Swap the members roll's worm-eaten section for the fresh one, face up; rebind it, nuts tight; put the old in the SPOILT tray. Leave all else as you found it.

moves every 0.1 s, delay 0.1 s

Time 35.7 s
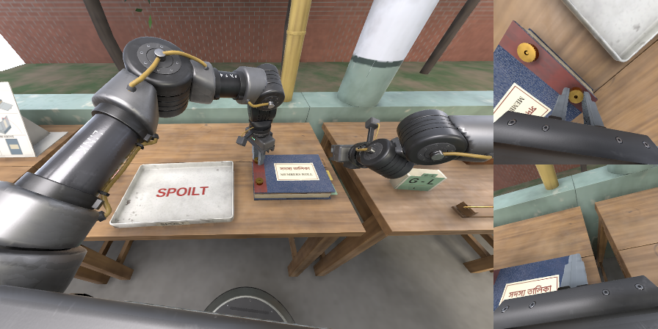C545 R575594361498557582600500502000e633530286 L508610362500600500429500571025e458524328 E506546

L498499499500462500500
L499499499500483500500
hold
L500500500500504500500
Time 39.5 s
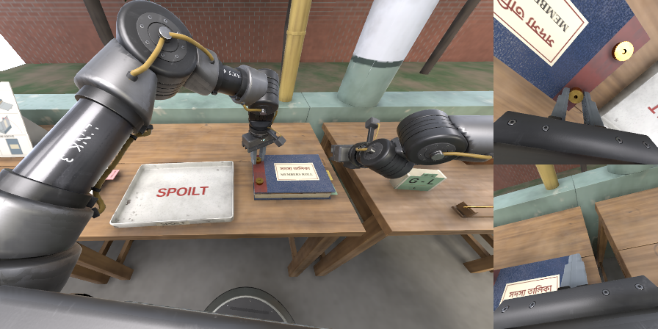C545 R575594361498557582600500502000e633530286 L508610362500600500425500434025e461516324 E506546

L500500500500437500500
L500500500500437500500
L500500500500438500500
L500500500500438499500
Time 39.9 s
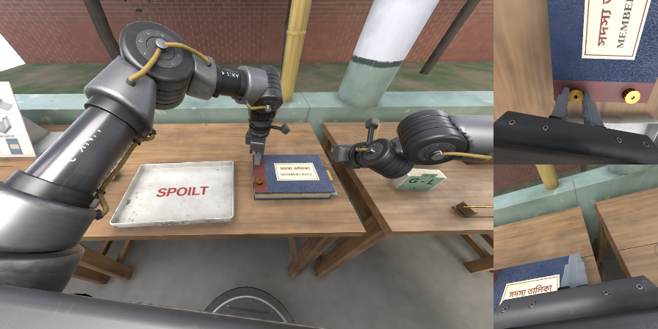C545 R575594361498557582600500502000e633530286 L508610362499600500503500400025e459522327 E506546

L500500501500438499500e497511505
L500500501500438500500e500503501
L500500501500438500500e501498499
L500500501500437500500e500498499
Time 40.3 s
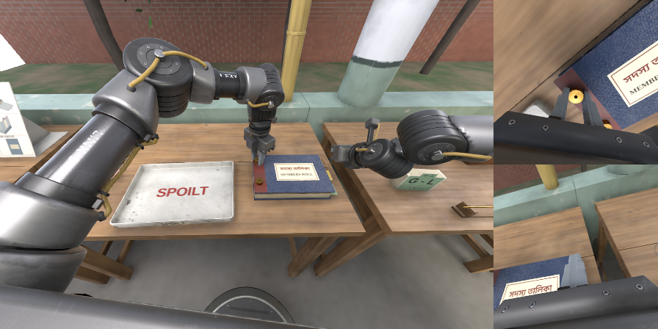C545 R575594361498557582600500502000e633530286 L508610362500600500578500438025e458524328 E506546

L500500501500438500500e500500500
L500500501500438500500e500500500
L500500501500437500500e500500500
L499500501500437500500e500500500
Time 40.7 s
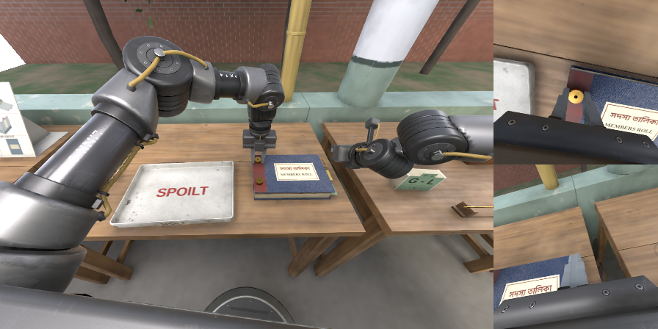C545 R575594361498557582600500502000e633530286 L508610362500600500598500520025e459524328 E506546

L499500501500437500500e500500500
L499500501500438500500e500500500
L499500501500438500500e500499500
L499500501500438500500e500499500
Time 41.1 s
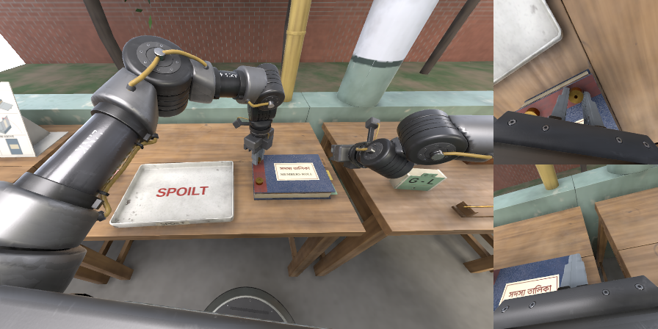C545 R575594361498557582600500502000e633530286 L508609362500600500547500588025e458524328 E506546

L499500501500438500500e500500500
L499500500500438500500e500502501
L499499500500438500500e500499500
L499499500500438500500e500497499
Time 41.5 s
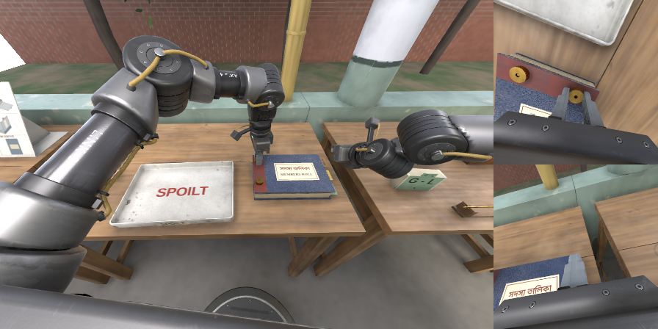C545 R575594361498557582600500502000e633530286 L508609362500600500463500593025e458524328 E506546

L499498500500437500500
L499496500500437500500e500501501
L499496500500441500500
L500497500500462500500
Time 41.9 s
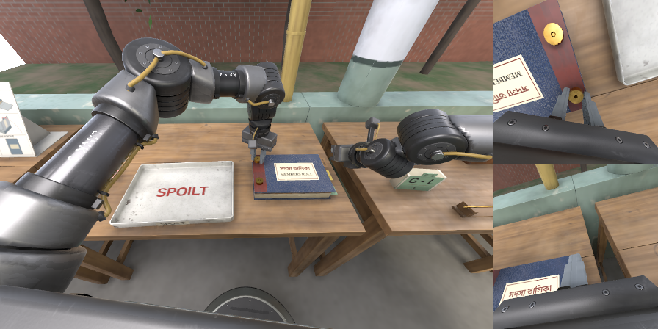C545 R575594361498557582600500502000e633530286 L508609362500600500405500531025e458525328 E506546

L500499499
hold
L500500499500500500500
hold
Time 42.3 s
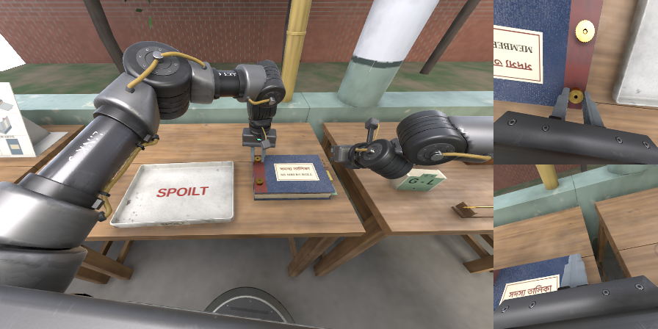C545 R575594361498557582600500502000e633530286 L508608362500600500400500508025e458526328 E506546

hold
L500496500500501500500e502495498
L499492500500504500500e501490497
L497489500500516500500
L493489499500529500500
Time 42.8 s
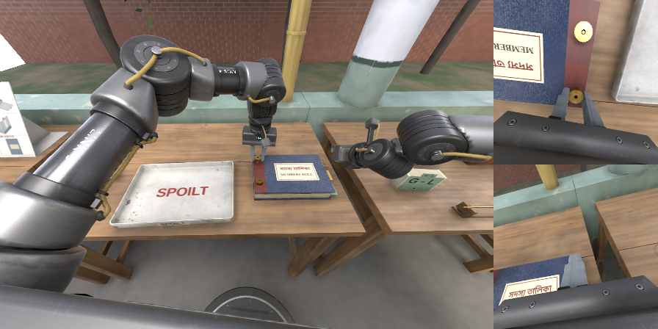C545 R575594361498557582600500502000e633530286 L507606362500600500401500517025e458523327 E506546

L484492500500542500500
L476497500500549500500
L472500500500553500500e476483499
L474503499500554500500e480483497
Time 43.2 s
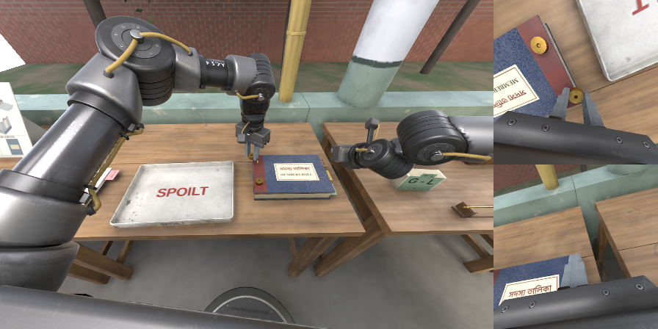C545 R575594361498557582600500502000e633530286 L499604362500600500432500573025e450516327 E506546

L482509499500552500500
L490518499500548500500
L496528500500535500500
L499534500500520500500
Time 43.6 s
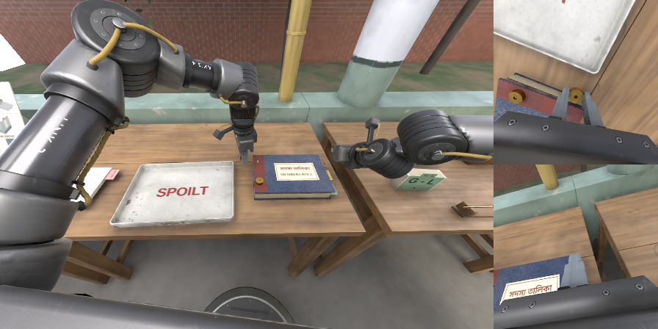C545 R575594361498557582600500502000e633530286 L494611362500600500490500600025e447516327 E506546

L500531500500509500500
L500524500e500521507
L500515500
L500509500500500500517
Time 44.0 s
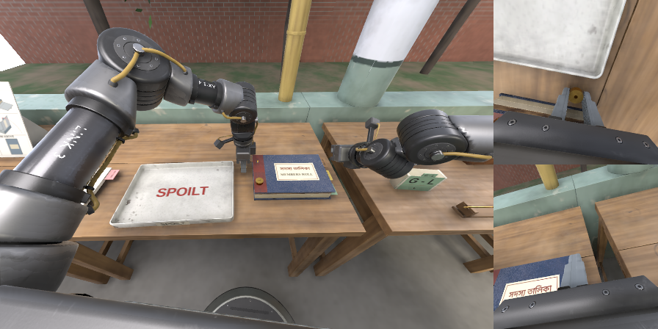C545 R575594361498557582600500502000e633530286 L494621362500600500498500600025e447523330 E506546

L500503500
hold
hold
hold
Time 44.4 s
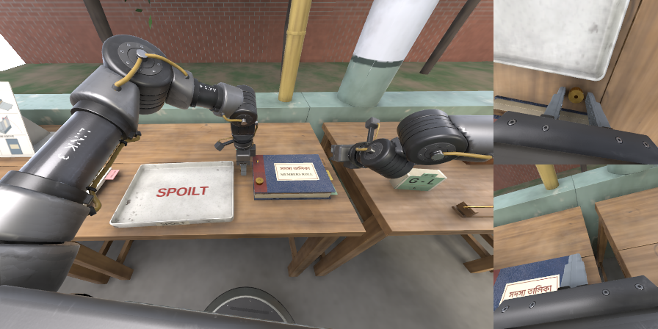C545 R575594361498557582600500502000e633530286 L494622362500600500499500600042e447524330 E506546

hold
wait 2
L500492500
L500484500500502500500
L500475500500510500500
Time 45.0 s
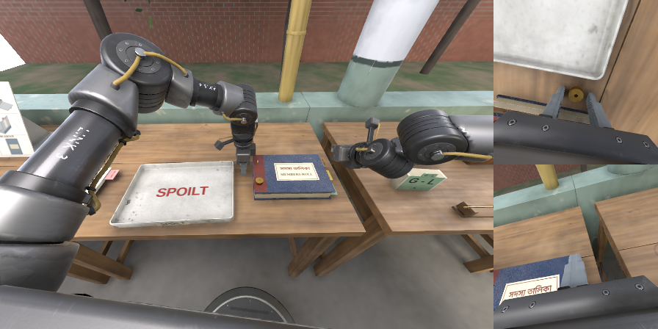C545 R575594361498557582600500502000e633530286 L494619362500600500500500600042e447522330 E506546

L500470499500521500500
L500472499500535500500
L500477499500547500500e501480492
L500481500500554500500e500486494
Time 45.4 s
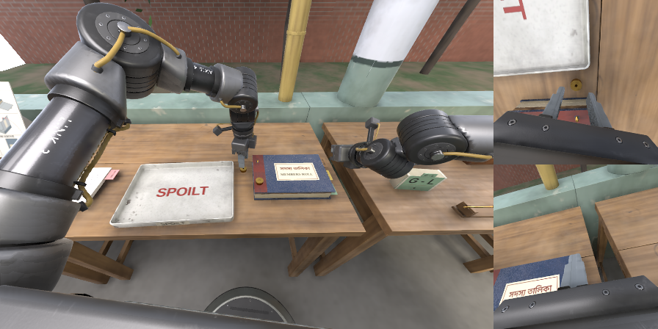C545 R575594361498557582600500502000e633530286 L494609362500600500543500590042e447513326 E506546

L500483499500556500500e501487494
L501486497500557500500e501488494
L504490493500557500500e502490495
L507495489500557500500e504491495
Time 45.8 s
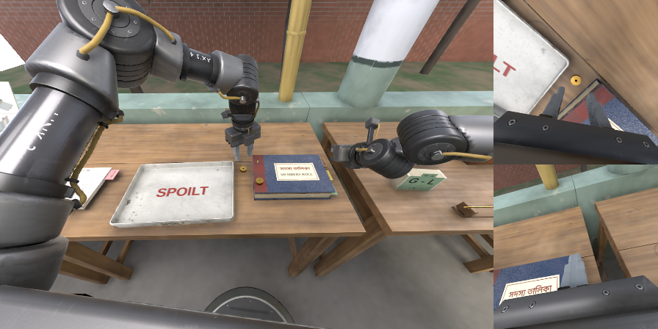C545 R575594361498557582600500502000e633530286 L495603361500600500595500532042e448509324 E506546

L508498486500557500503e504493496
L508500485500556500500
L509500485500556500500e503494496
L509500484500557500500e505493495
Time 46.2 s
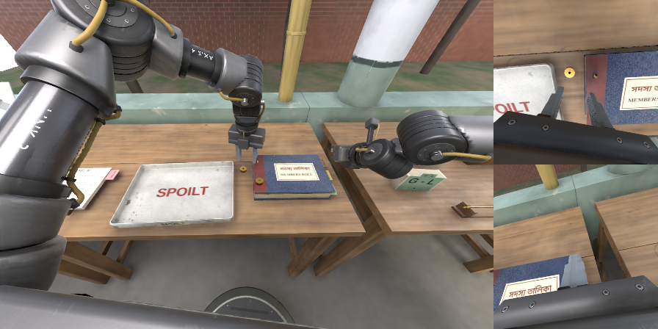C545 R575594361498557582600500502000e633530286 L498603355500600500589500455045e450505322 E506546

L509500484500557500500e506492494
L509499485500556500500e505494495
L509499484500556500500
L509500484500557500500e506494495
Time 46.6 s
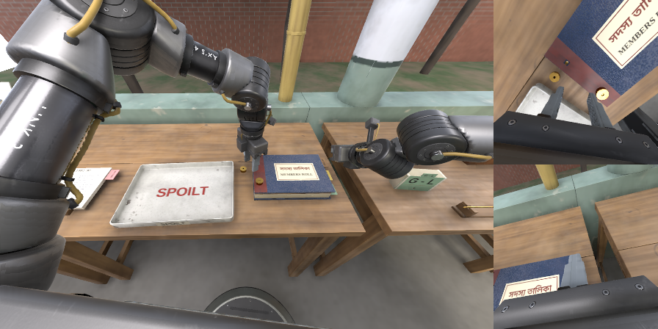C545 R575594361498557582600500502000e633530286 L502602348500600500529500404045e452503320 E506546

L508500485500557500500e506494495
L509500484499558500500e507494495
L508500485499556500500e506496496
L508500485500554500500e507495495
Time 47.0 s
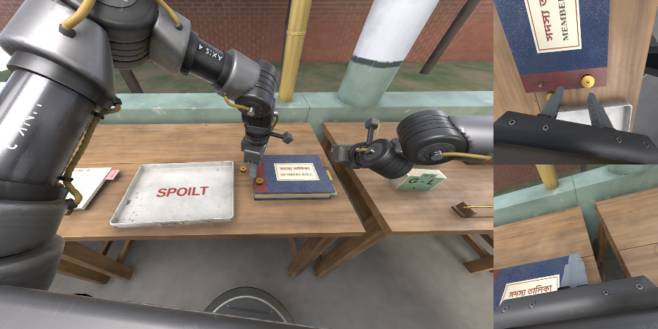C545 R575594361498557582600500502000e633530286 L505603342500600500451500413045e455500318 E506546

L508500486500551500500e508494493
L506500489500540500500e505498497
L504500493500526500500e501501500
L501500497500513500500e499501501
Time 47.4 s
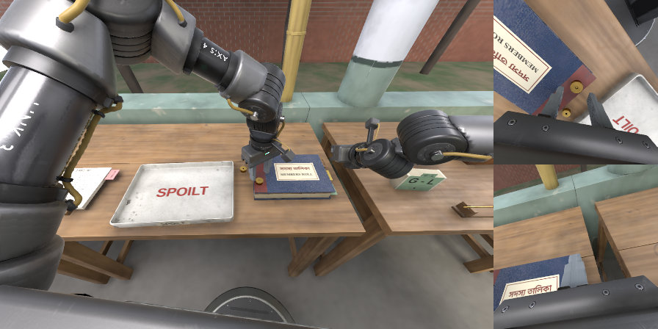C545 R575594361498557582600500502000e633530286 L508602338500600501412500453045e457499317 E506546

hold
hold
hold
L500504499499509500497
L500509500499517500492
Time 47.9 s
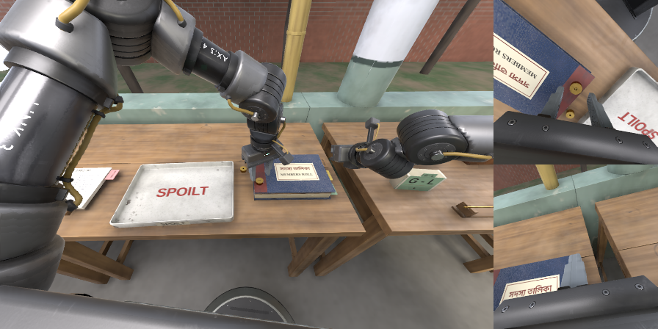C545 R575594361498557582600500502000e633530286 L508603337500600500409500458045e457499317 E506546

L500514500500521500500
L499516500501520500500
L500515499500514500500
L500511500500505500463
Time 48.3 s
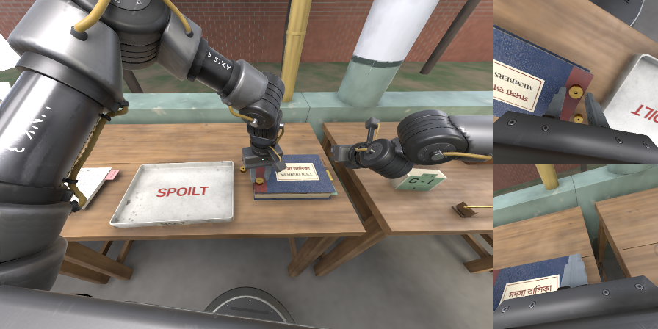C545 R575594361498557582600500502000e633530286 L508608337500600500401500484037e459502317 E506546

L500507501
L500503500
hold
L500503500500499500500
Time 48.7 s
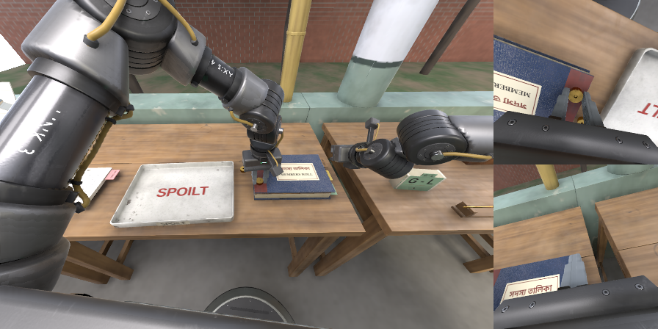C545 R575594361498557582600500502000e633530286 L508610337500600500401500486025e459503318 E506546

L500503500500493500500
L500503500500483500500
L500503500500465500500
L500503500500448500500
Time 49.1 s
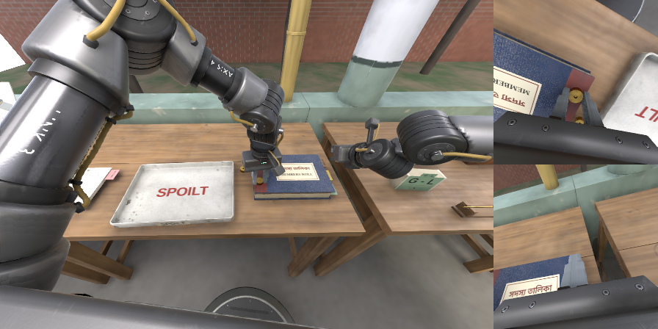C545 R575594361498557582600500502000e633530286 L508610337500600501404500471024e459504319 E506546

L500502500500440499500
L500502500500438499500
L500502500500437499500e492513509
L500502500500437499500
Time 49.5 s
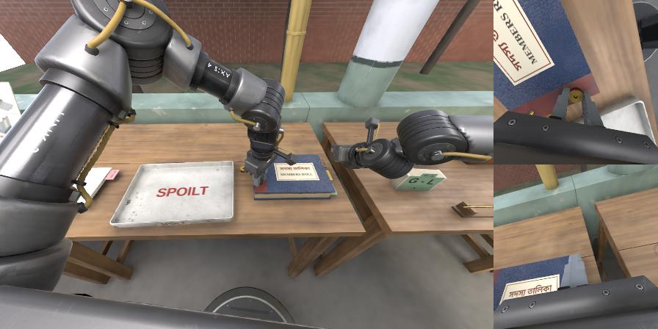C545 R575594361498557582600500502000e633530286 L508610337500600500455500410024e455509322 E506546

L500502500500437499500
L500502500500438500500
L500502500500437500500
L500502500500437500500e495513507
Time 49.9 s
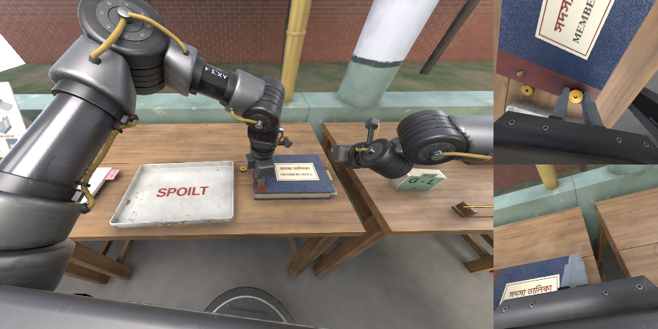C545 R575594361498557582600500502000e633530286 L508610337500600500539500408024e453514326 E506546

L500502500500438500500
L500502500500438500500
L500502500500438500500
L500502500500437500500e497507503
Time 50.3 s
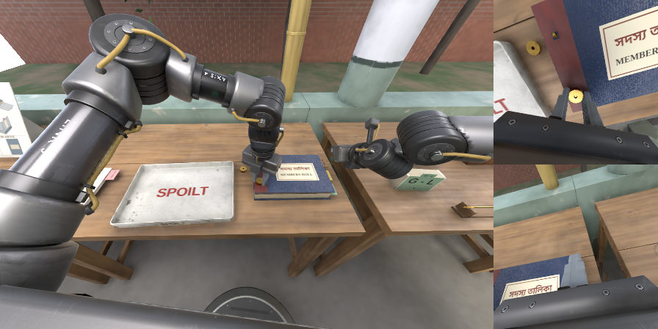C545 R575594361498557582600500502000e633530286 L508610337500600500595500470024e451520328 E506546

L500502500500437500500e499503501
L500502500500437500500e499503501
L500502500500438500500e499501500
L500502500500438500500e500500500
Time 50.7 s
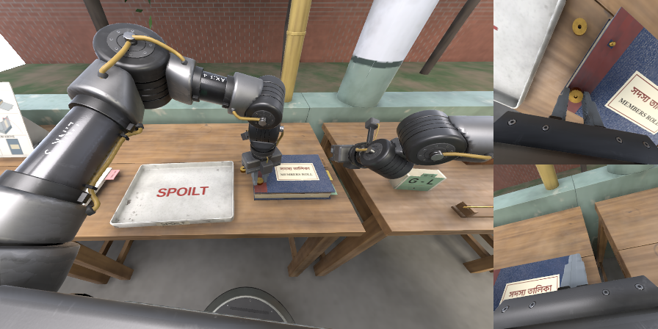C545 R575594361498557582600500502000e633530286 L508610337500600500584500554024e451520328 E506546

L500502500500437500500e500499500
L500502500500437500500
L500502500500437500500e500501500
L500502500500437500500e500501500
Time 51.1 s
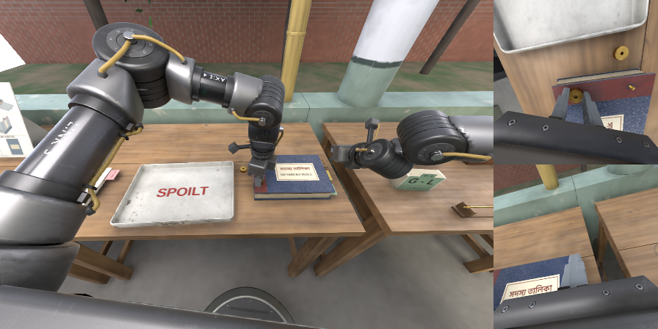C545 R575594361498557582600500502000e633530286 L508610337500600500514500599024e451520329 E506546

L500502500500437500500e501497499
L500502500500441500510
L500502500500462500500
L500502500500483500500
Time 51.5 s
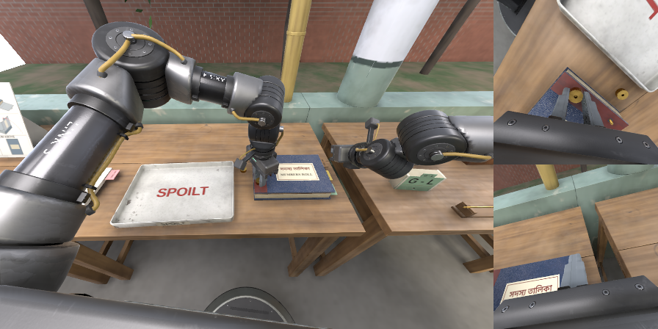C545 R575594361498557582600500502000e633530286 L508610337500600500437500578030e451521329 E506546

hold
L499500500500504500500
L499500500500525500500e502491496
L500500500500547500500
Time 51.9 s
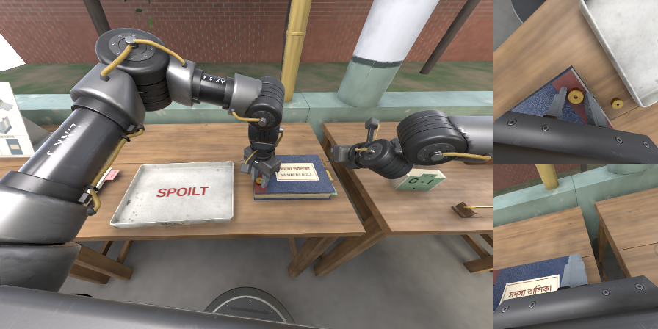C545 R575594361498557582600500502000e633530286 L508611337500600500436500577034e451520328 E506546

L500499500500560500500
L500499500500563500500
L500500500500563500500e505485493
L500500500500563500500
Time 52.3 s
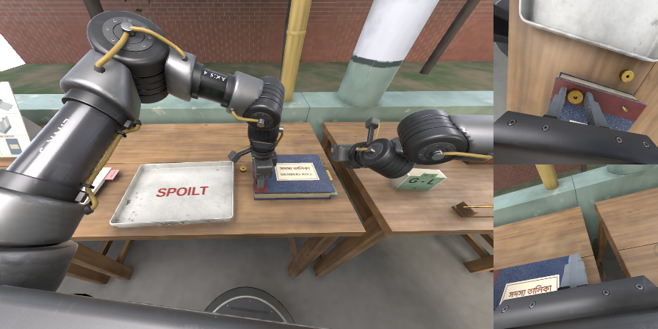C545 R575593361498557582600500502000e633530286 L508610337500600500513500599034e453515326 E506546

L500500500500563500500
L500500500500563500500e505486492
L500500499500563500500
L500499499500562500500
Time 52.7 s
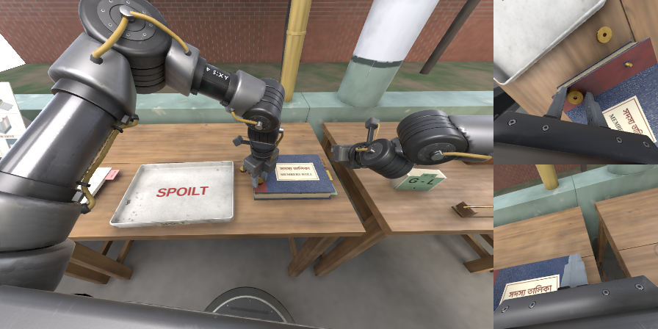C545 R575594361498557582600500502000e633530286 L508610337499600500585501552034e455509323 E506546

L500499500500563499500e505487492
L500500500500563499500
L500500500500563500500e503494496
L500500500500564500500e501500500
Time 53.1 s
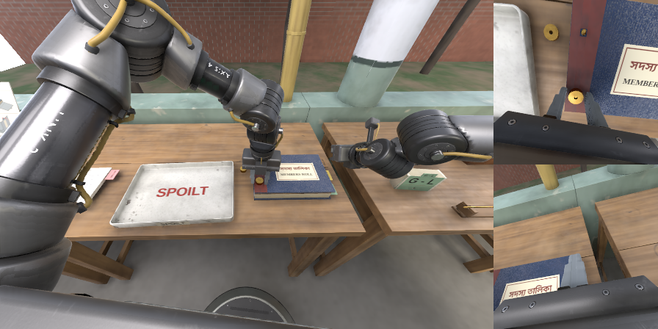C545 R575594361498557582600500502000e633530286 L508610337500600500595500468034e458505320 E506546

L500500500500563500500
L499500500500562500500e499500500
L499499500500563500500e499501500
L500500500500563500500e498502502
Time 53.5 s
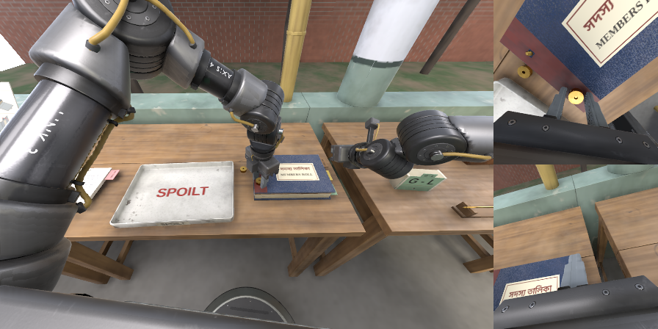C545 R575594361498557582600500502000e633530286 L508610337500600500535500406034e457505320 E506546

L500500500500563500500e500500500
L500500500500563500500e500500500
L500500500500564500500e499500500
L500499500500563500500
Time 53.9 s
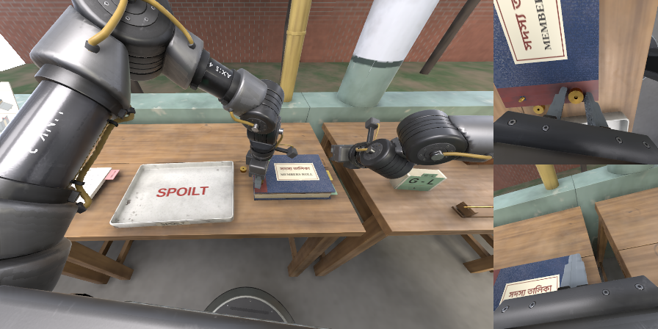C545 R575594361498557582600500502000e633530286 L508610337500600500449500414034e457505320 E506546

L500500500500563500500
L500500500500559500466
L500500499500538500500
L500499500500516500500
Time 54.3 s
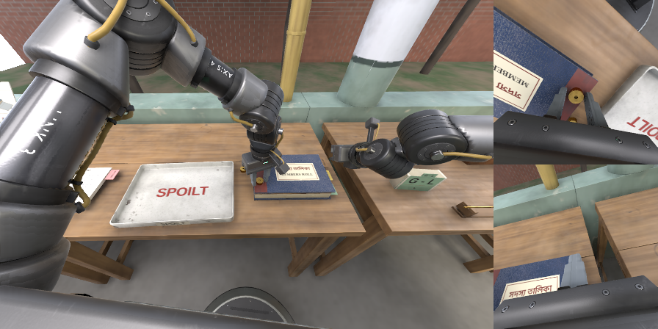C545 R575594361498557582600500502000e633530286 L508610337500600500402500480026e460502317 E506546

hold
hold
hold
L500499500500475500500
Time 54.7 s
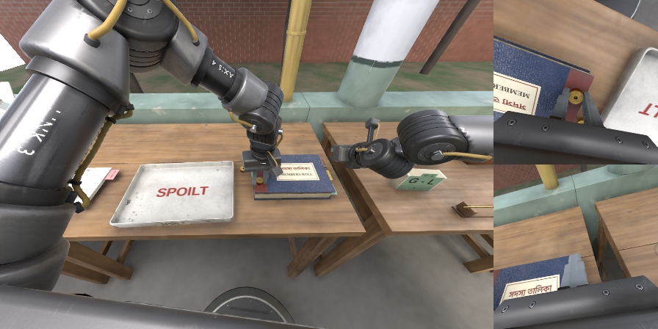C545 R575594361498557582600500502000e633530286 L508610337500600500401500486024e460502317 E506546

L500499500500451500500
L500499500500438500500
L500499500500438500500
L500499500500436500500
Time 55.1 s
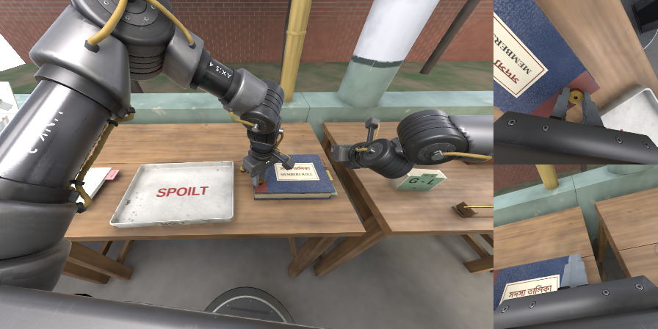C545 R575594361498557582600500502000e633530286 L508610337500600500437500422024e457506321 E506546

L500499500500436500500
L500499500500436500500
L500499500500437500500
L500499500500437500500
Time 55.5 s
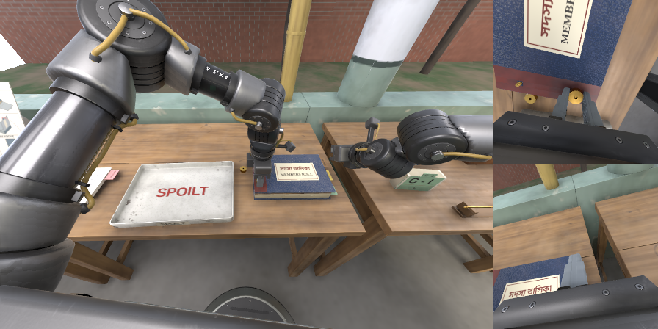C545 R575594361498557582600500502000e633530286 L508610337500600500522500402024e454512324 E506546

L500499500500437500500e494511506
L500499500500437500500
L500499500500437500500
L500499500501437500500
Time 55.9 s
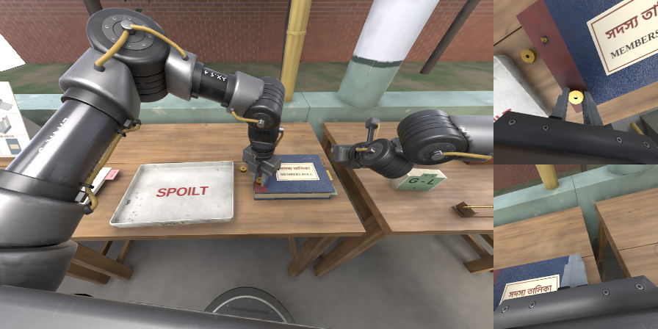C545 R575594361498557582600500502000e633530286 L508610337500600500589500455024e451518327 E506546

L500499500501437500500e497509504
L500499500500437500500e499501501
L500499500500437500500
L500499500500436500500e500498499
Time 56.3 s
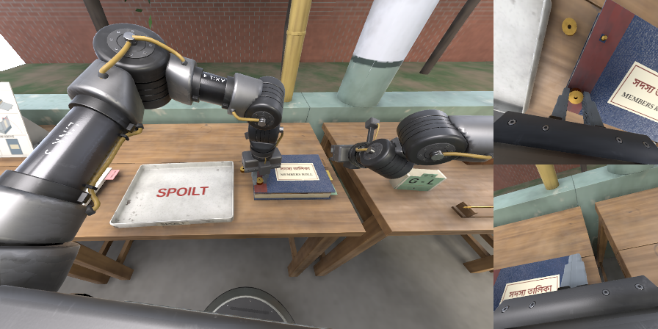C545 R575594361498557582600500502000e633530286 L508611337500600500591500541024e451521329 E506546

L500499500500437500500
L500499500500437500500e501497499
L500499500500437500500e500499500
L500499500500437500500e501495498
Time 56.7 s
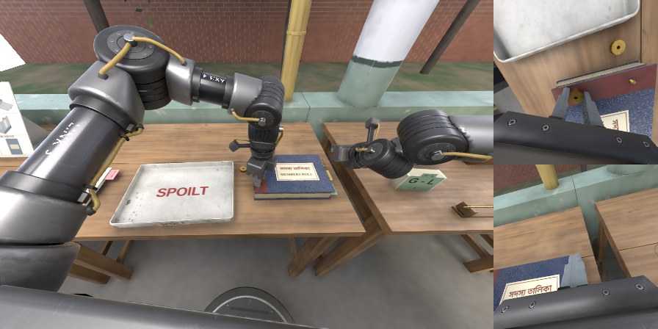C545 R575594361498557582600500502000e633530286 L508611337500600500526500597024e451520328 E506546

L500499500500437500500e500498499
L500499500500437500500e501497499
L500499500500440500510e500500500
L500500500500462500500
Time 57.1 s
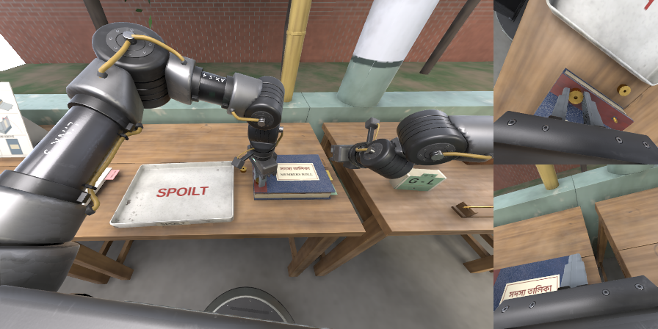C545 R575594361498557582600500502000e633530286 L508610337500600500443500582030e451520328 E506546

L500500500500484500500
hold
L499500499500504500500
L499500499500525500500
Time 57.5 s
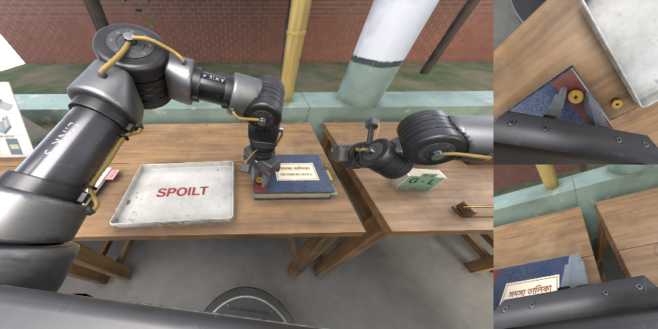C545 R575594361498557582600500502000e633530286 L508610337500600500433500574034e451520328 E506546

L500500500500548500500e504489495
L500500500500561500500
L500499500500563500500
L500499500500563500500e506485493
